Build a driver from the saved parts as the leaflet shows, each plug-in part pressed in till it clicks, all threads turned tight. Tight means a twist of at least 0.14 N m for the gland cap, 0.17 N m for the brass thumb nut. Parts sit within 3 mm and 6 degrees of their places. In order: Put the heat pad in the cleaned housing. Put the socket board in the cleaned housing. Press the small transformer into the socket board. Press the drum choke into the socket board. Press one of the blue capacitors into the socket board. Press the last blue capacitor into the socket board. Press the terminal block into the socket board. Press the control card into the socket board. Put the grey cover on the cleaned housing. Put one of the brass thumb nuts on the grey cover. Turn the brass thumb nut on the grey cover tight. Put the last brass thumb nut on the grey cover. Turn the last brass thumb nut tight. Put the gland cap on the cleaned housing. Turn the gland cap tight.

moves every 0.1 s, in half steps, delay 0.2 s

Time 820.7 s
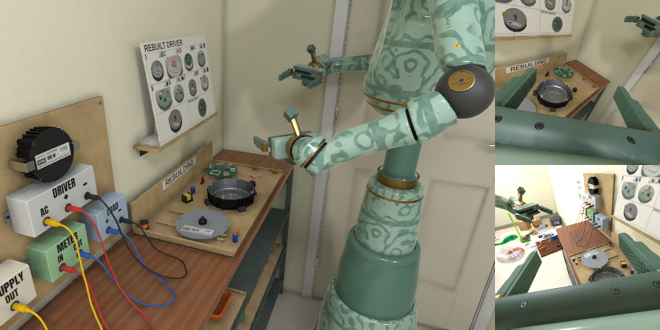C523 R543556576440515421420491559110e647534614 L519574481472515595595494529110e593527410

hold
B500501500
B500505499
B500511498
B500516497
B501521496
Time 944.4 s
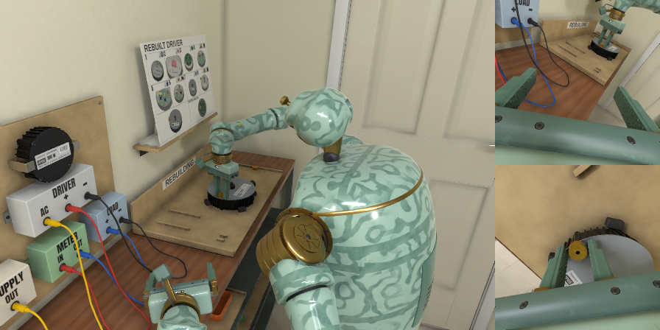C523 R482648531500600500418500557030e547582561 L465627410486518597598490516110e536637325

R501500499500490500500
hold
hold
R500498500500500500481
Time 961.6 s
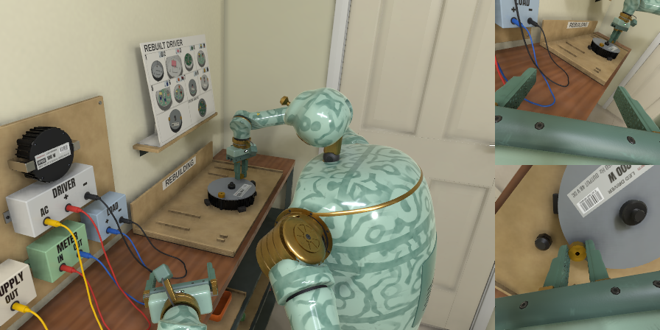C523 R498648568500600499420500439023e569582569 L466627410486518597598490516110e536637325

R500498500500604500500
R501498499500604500500
R501498499500604500500
R501498499500604500500
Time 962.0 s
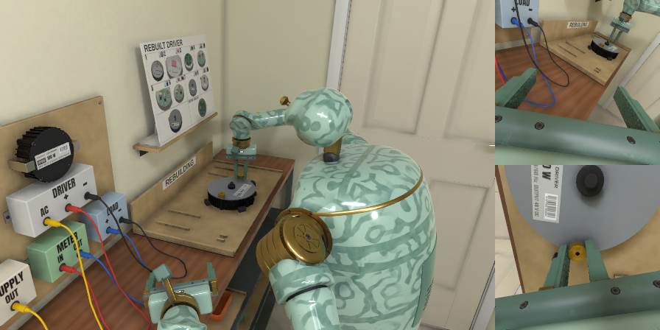C523 R498648569501600500400501503023e569584570 L466627410486518597598490516110e536637325

R501498499500604500500
R501498499499604501500e501504501
R501498499499604501500
R501498499500604500500
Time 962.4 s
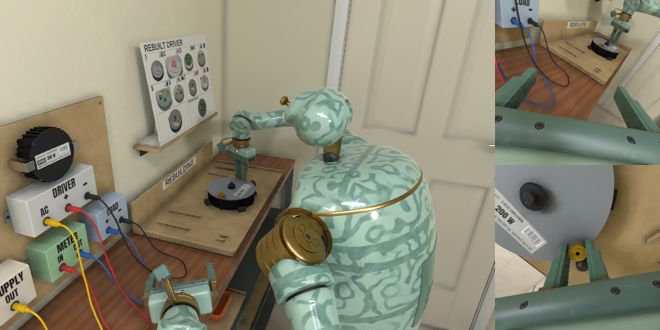C523 R498648569501600500439501579023e570586570 L465627410486518597598490516110e536637325

R501498499500604500500
R501498499500604500500
R501498499500604500500
R501498499500604500500
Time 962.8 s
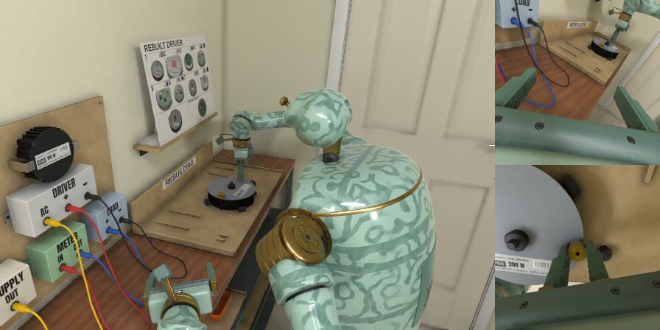C523 R498648569500600500512500599023e570588571 L465627411486518597598490516110e535638325

R501498499500604500500
R501498499499604501500
R501498499499604501500
R500498500500604500500
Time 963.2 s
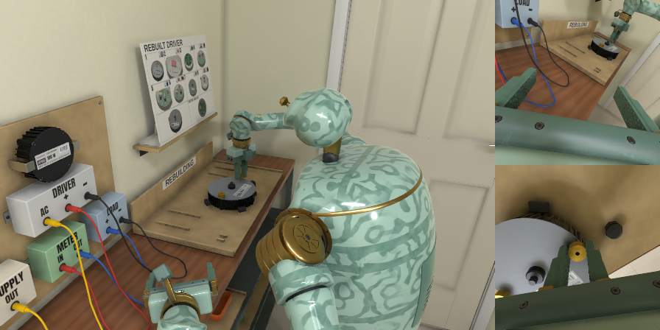C523 R498648569501600500579500562023e570590571 L465627411486518597598490516110e535638325

R500498500500604500500e500504500
R499498499500604500500
R500498500500602500500
R501498499499602501500
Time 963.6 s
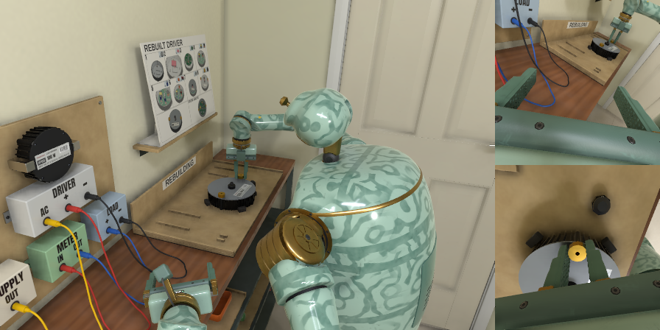C523 R498648569501600500599499488023e570592571 L466627410486518597598490516110e535638325

R501498499500604500500
R501498499500604500500
R500498500500604500500
R500498500500604500500
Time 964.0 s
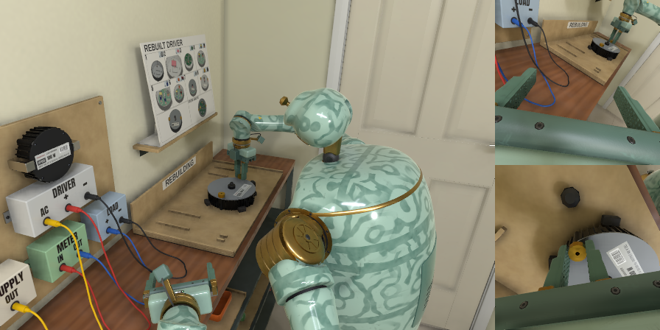C523 R498648569501600500562499422023e570595571 L465627410486518597598490516110e536638325

R500498500499604501500
R501498499500580500500
R501498499500540500500
hold
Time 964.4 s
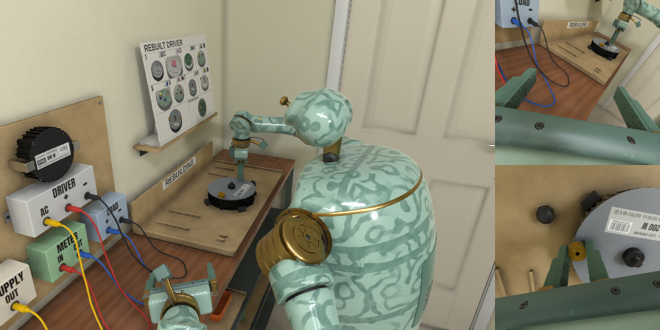C523 R498648569501600499489500401023e570598571 L465627410486518597598490516110e535638325

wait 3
R501496499
hold
hold
R500496497500500500510
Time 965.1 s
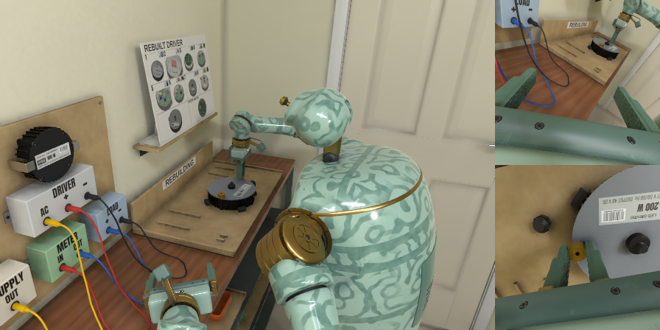C523 R498648569501600499472500404023e570599571 L465627411486518597598490516110e535638325

R500496497500500500507
hold
hold
R501500501500476500500
R503500500500432500500
